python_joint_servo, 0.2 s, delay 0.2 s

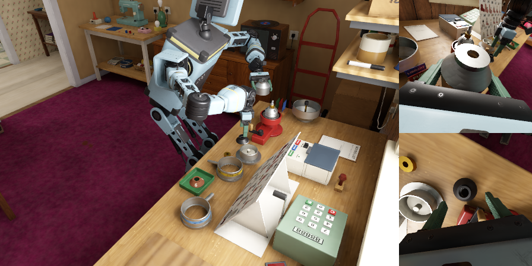R joints 115 48 -99 119 82 -82 -136, 432 -202 835, -1 -1 -100, -48 88 0, 83. L joints 102 69 -99 136 12 -13 60, 435 113 922, 49 -81 -34, -85 -52 1, 85. Torso joints 386. Base. Camera 790 -1384 1687, -38 72 -58, 90 44 -3
right.servo_j([1.999, 0.836, -1.724, 2.080, 1.433, -1.427, -2.381])
right.gripper.move(0.083)
left.servo_j([1.779, 1.201, -1.735, 2.379, 0.201, -0.231, 1.042])
left.gripper.move(0.085)
torso.move(0.386)
base.move(0.000, 0.000, 0.000)

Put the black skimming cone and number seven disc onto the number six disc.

right.servo_j([1.980, 0.832, -1.737, 2.072, 1.409, -1.410, -2.467])
left.servo_j([1.778, 1.202, -1.734, 2.379, 0.200, -0.230, 1.042])
left.gripper.move(0.070)
